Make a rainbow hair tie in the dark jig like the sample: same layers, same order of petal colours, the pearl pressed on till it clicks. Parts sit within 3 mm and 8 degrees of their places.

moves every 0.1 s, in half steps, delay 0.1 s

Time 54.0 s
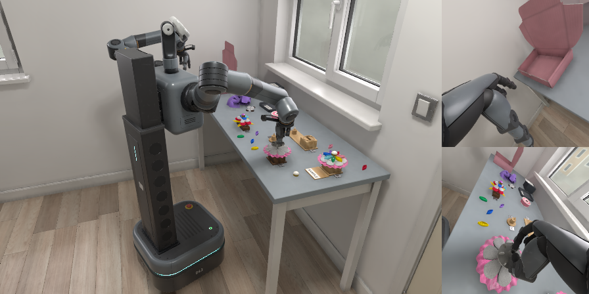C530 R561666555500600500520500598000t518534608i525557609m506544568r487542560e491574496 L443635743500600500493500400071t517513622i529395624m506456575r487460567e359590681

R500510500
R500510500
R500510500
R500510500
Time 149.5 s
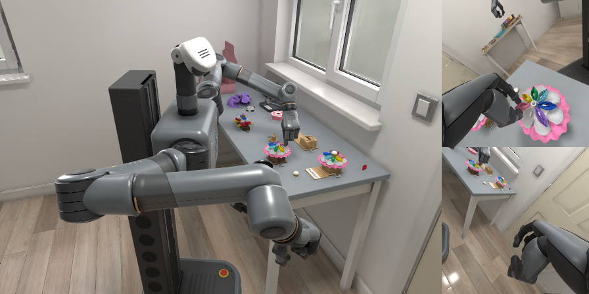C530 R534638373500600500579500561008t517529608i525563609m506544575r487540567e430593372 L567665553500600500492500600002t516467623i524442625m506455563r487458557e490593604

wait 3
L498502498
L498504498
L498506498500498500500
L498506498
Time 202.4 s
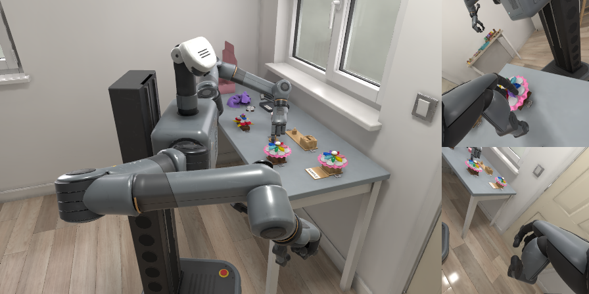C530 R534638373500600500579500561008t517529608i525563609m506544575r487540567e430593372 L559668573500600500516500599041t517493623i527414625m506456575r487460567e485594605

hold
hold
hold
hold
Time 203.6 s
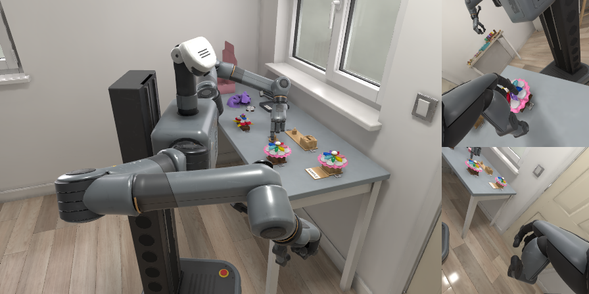C530 R534638373500600500579500561008t517529608i525563609m506544575r487540567e430593372 L558663573500600500516500599041t517493623i527414625m506456575r487460567e482594605

L500484500
hold
hold
hold
L500496500
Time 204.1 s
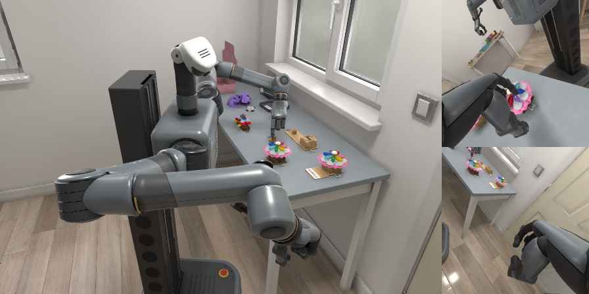C530 R534638373500600500579500561008t517529608i525563609m506544575r487540567e430593372 L558661573500600500516500599041t517493623i527414625m506456575r487460567e482594605

L500490500
L500484500
L502482500
L514482504
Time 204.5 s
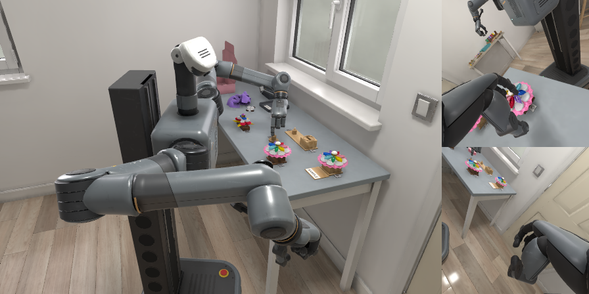C530 R534638373500600500579500561008t517529608i525563609m506544575r487540567e430593372 L558658573500600500516500599041t517493623i527414625m506456575r487460567e481594605

L530484513
L551492522
L565500526
L561504524
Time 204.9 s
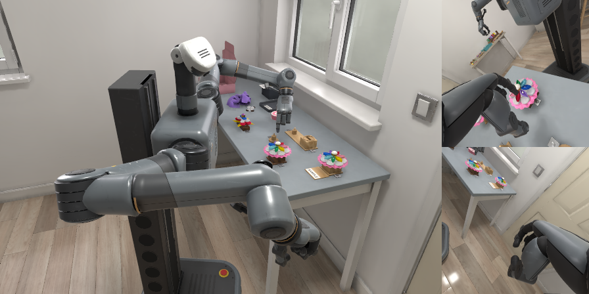C530 R534638373500600500579500561008t517529608i525563609m506544575r487540567e430593372 L567656577500600500516500599041t517493623i527414625m506456575r487460567e491593604

L552504520
L534502515
L521502511
L509502505
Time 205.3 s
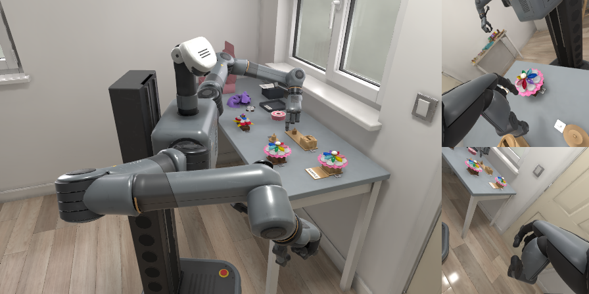C530 R534638373500600500579500561008t517529608i525563609m506544575r487540567e430593372 L576656581500600500516500599041t517493623i527414625m506456575r487460567e499592603

hold
hold
hold
hold
L502494490500510500500
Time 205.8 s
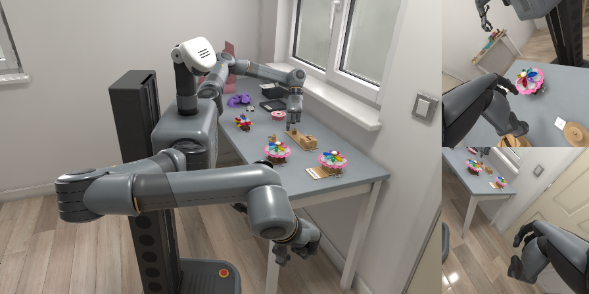C530 R534638373500600500579500561008t517529608i525563609m506544575r487540567e430593372 L576657581500600500516500599041t517493623i527414625m506456575r487460567e499592603

L503490480500524500500
L506490464500538500500e536488487
L508494451502548500500
L509498441502558500500
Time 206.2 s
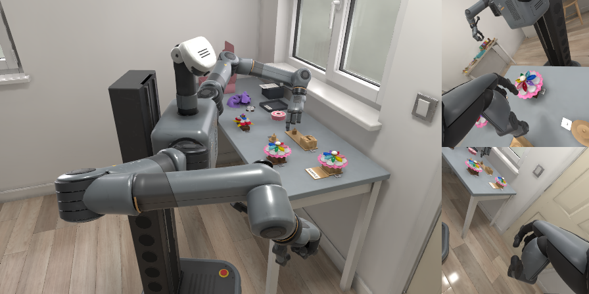C530 R534638373500600500579500561008t517529608i525563609m506544575r487540567e430592372 L577655574500600500540499592041t517493623i527414625m506456575r487460567e507590600

L510502439500564500500
L510502437500564500500
L510502435500564500500
L510502435500564500500e561490459
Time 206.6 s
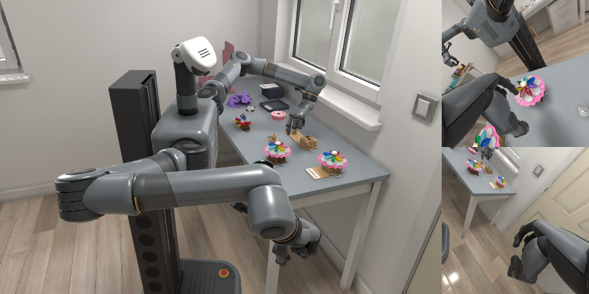C530 R534638373500600500579500561008t517529608i525563609m506544575r487540567e430592372 L579655560501600501578499562041t517493623i527414625m506456575r487460567e520589594

L510502435500564500500e560488455
L510502435500566500500
L508504436500564500500
L507504440500560500500
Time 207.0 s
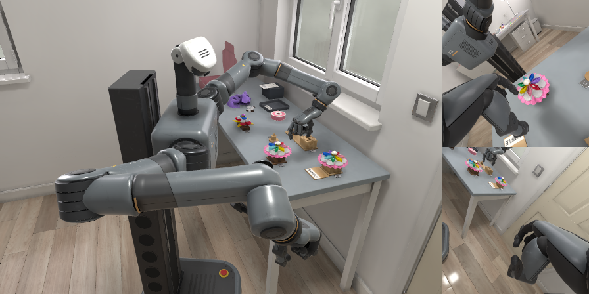C530 R534638373500600500579500561008t517529608i525563609m506544575r487540567e430593372 L581656546501600500598499519041t517493623i527414625m506456575r487460567e532587584

L508502447500556500500
L507500455500546500500
L504500464500536500500
L502500474500524500500
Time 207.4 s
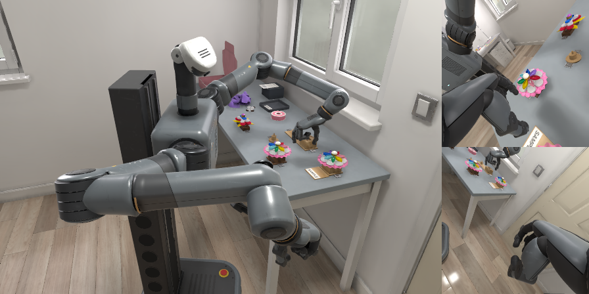C530 R534638373500600500579500561008t517529608i525563609m506544575r487540567e430593372 L582656536501600500599500483041t517493623i527414625m506456575r487460567e539587576

L502500484500516500500
hold
hold
hold
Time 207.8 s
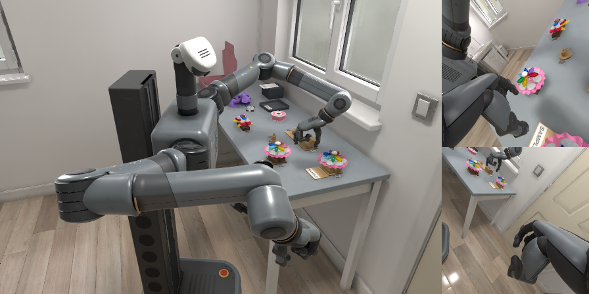C530 R534638373500600500579500561008t517529608i525563609m506544575r487540567e430593372 L583656534500600500597500476041t517493623i527414625m506456575r487460567e540587574

hold
hold
L491502509500508500500
L481504519500516500500
L470504534500524500500e476486523
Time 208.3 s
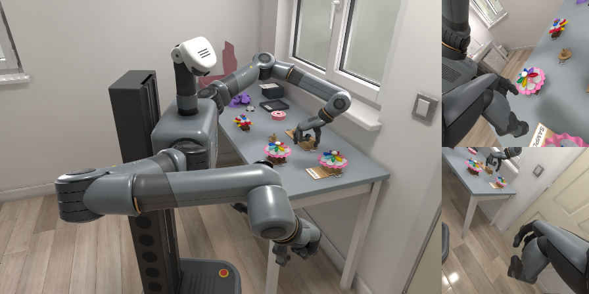C530 R534638373500600500579500561008t517529608i525563609m506544575r487540567e430593372 L581657536500600500596500471041t517493623i527414625m506456575r487460567e539586576

L463504543500532500500
L458506546500536502500
L461508544500534502500
L468508537500528500500
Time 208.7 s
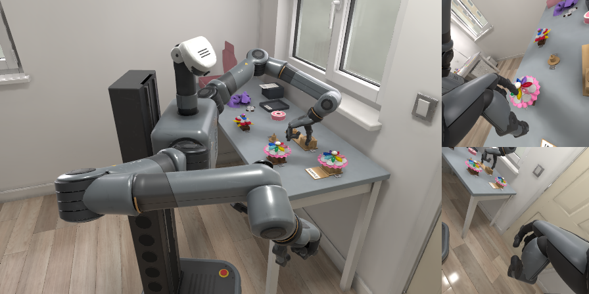C530 R534638373500600500579500561008t517529608i525563609m506544575r487540567e430592372 L574658544500600500587500451041t517493623i527414625m506456575r487460567e531584583

L473508528500522500500
L483508518500516502500
L490508511502510502500
L497506506502504500500
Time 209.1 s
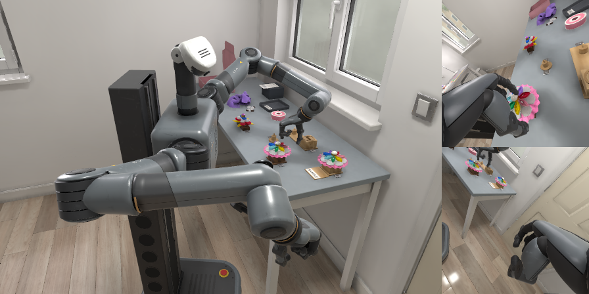C530 R534638373500600500579500561008t517529608i525563609m506544575r487540567e430592372 L569660550500600500578500438041t517493623i527414625m506456575r487460567e527584586

hold
hold
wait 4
L500508502
L499518504
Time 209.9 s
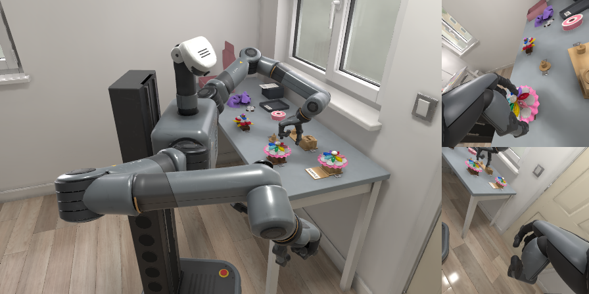C530 R534638373500600500579500561008t517529608i525563609m506544575r487540567e430592372 L569660550500600500578500437041t517493623i527414625m506456575r487460567e527584586

L499520504
L500516502
L500512500
L500508500
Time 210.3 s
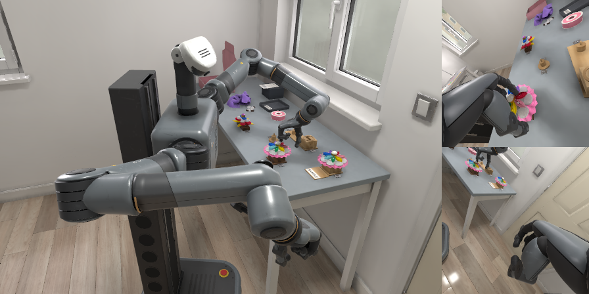C530 R534638373500600500579500561008t517529608i525563609m506544575r487540567e430592372 L569664551500600500578500437041t517493623i527414625m506456575r487460567e528585586

hold
hold
L500500500
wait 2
L500502500
hold
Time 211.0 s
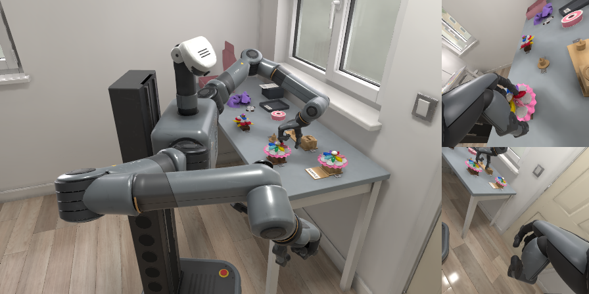C530 R534638373500600500579500561008t517529608i525563609m506544575r487540567e430592372 L569665551500600500578500437041t517493623i527414625m506456575r487460567e528586586

L500502500
hold
hold
hold
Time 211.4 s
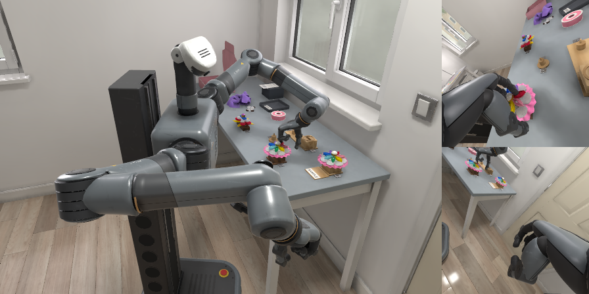C530 R534638373500600500579500561008t517529608i525563609m506544575r487540567e430592372 L569665551500600500578500437041t517493623i527414625m506456575r487460567e529586586

hold
hold
L502500498
hold
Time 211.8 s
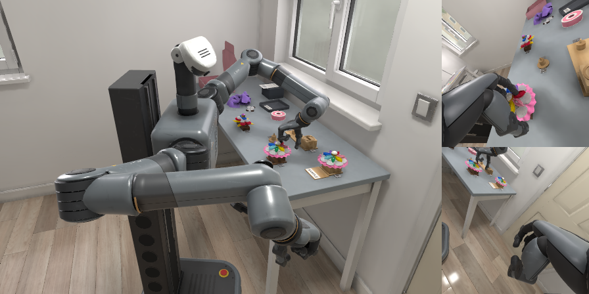C530 R534638373500600500579500561008t517529608i525563609m506544575r487540567e430592372 L569665551500600500578500437041t517493623i527414625m506456575r487460567e529586586

hold
hold
L498500502
hold
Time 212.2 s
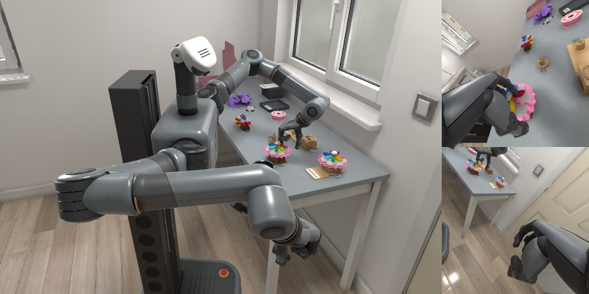C530 R534638373500600500579500561008t517529608i525563609m506544575r487540567e430592372 L569665551500600500578500437041t517493623i527414625m506456575r487460567e529586586

hold
hold
hold
L500502500
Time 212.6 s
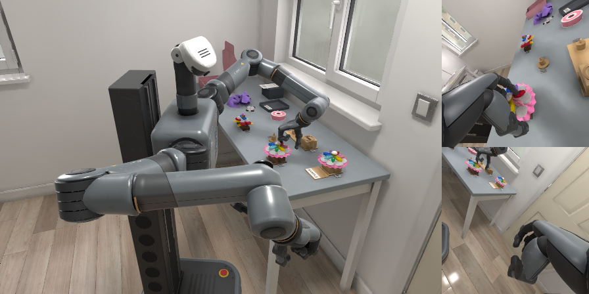C530 R534638373500600500579500561008t517529608i525563609m506544575r487540567e430592372 L569665551500600500578500437041t517493623i527414625m506456575r487460567e529586586

hold
L500502500
hold
hold
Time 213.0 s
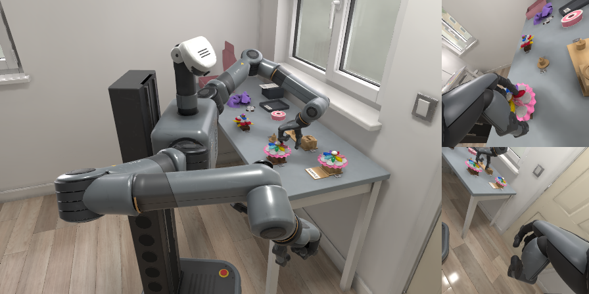C530 R534638373500600500579500561008t517529608i525563609m506544575r487540567e430592372 L569666551500600500578500437041t517493623i527414625m506456575r487460567e529586586

hold
hold
hold
hold
hold
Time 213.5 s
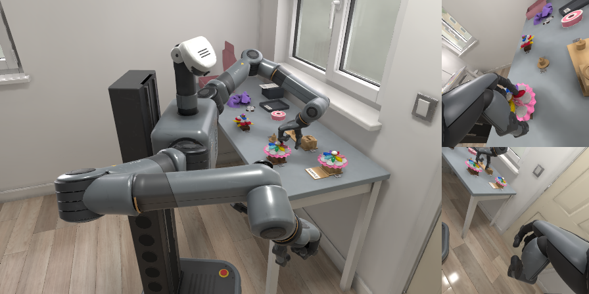C530 R534638373500600500579500561008t517529608i525563609m506544575r487540567e430592372 L569666551500600500578500437041t517493623i527414625m506456575r487460567e529586586

Li500501499
hold
hold
hold
hold
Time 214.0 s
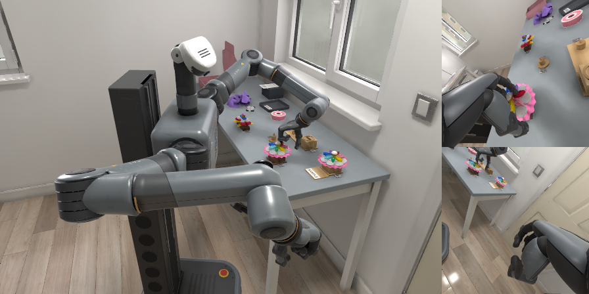C530 R534638373500600500579500561008t517529608i525563609m506544575r487540567e430592372 L569666551500600500578500437041t517493623i527415624m506456575r487460567e529586586

Li500500501
hold
hold
hold
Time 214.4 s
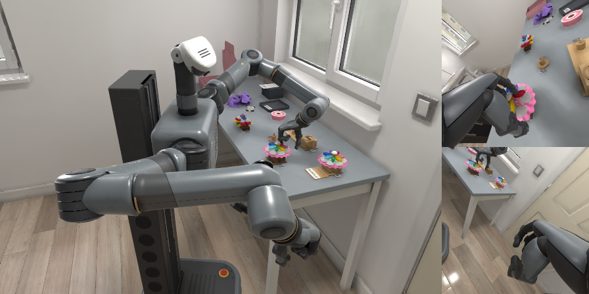C530 R534638373500600500579500561008t517529608i525563609m506544575r487540567e430592372 L569666551500600500578500437041t517493623i527415625m506456575r487460567e529586586

hold
hold
hold
hold
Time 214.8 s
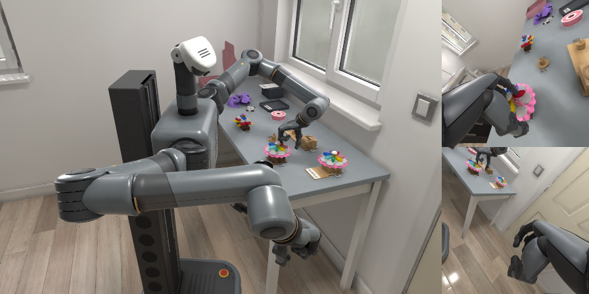C530 R534638373500600500579500561008t517529608i525563609m506544575r487540567e430592372 L569666551500600500578500437041t517493623i527415625m506456575r487460567e529586586

hold
hold
hold
hold
hold
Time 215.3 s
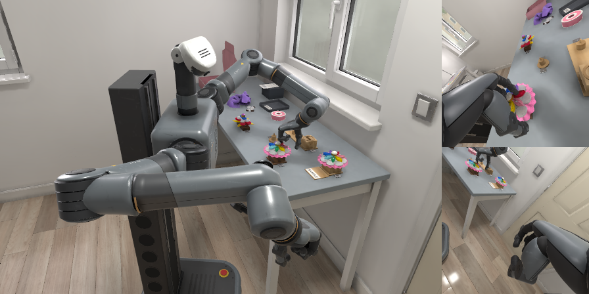C530 R534638373500600500579500561008t517529608i525563609m506544575r487540567e430592372 L569666551500600500578500437041t517493623i527415625m506456575r487460567e529586586

hold
hold
Li500499500
hold
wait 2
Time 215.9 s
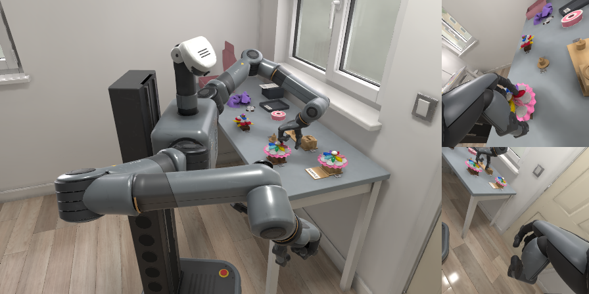C530 R534638373500600500579500561008t517529608i525563609m506544575r487540567e430592372 L569666551500600500578500437041t517493623i527414625m506456575r487460567e529586586

hold
hold
hold
hold
hold
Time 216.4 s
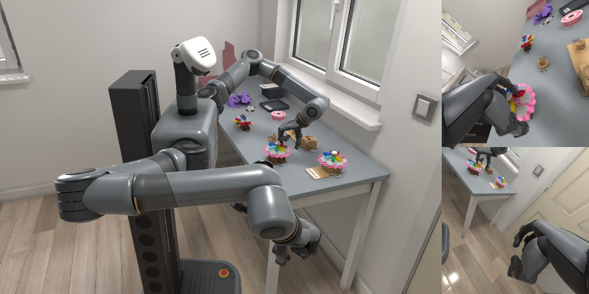C530 R534638373500600500579500561008t517529608i525563609m506544575r487540567e430592372 L569666551500600500578500437041t517493623i527414625m506456575r487460567e529586586

L498502500
hold
hold
L498500498
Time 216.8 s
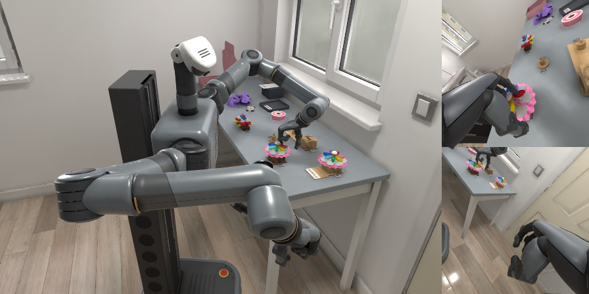C530 R534638373500600500579500561008t517529608i525563609m506544575r487540567e430592372 L569666551500600500578500437041t517493623i527414625m506456575r487460567e529586586

hold
hold
Li500501500
hold
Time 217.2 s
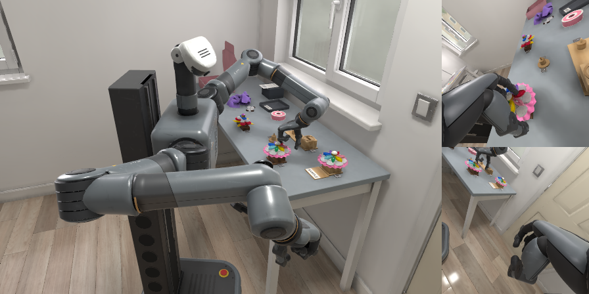C530 R534638373500600500579500561008t517529608i525563609m506544575r487540567e430592372 L568666550500600500578500437042t517493623i527414625m506456575r487460567e529586586

hold
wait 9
L500500500
hold
L500498500
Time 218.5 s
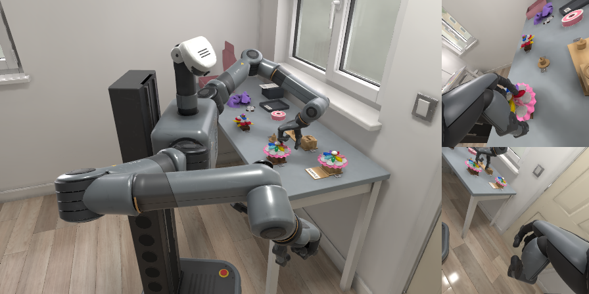C530 R534638373500600500579500561008t517529608i525563609m506544575r487540567e430592372 L568665550500600500578500437041t517493623i527414625m506456575r487460567e529586586

L500496500
L500494500
L500488500
L500484500
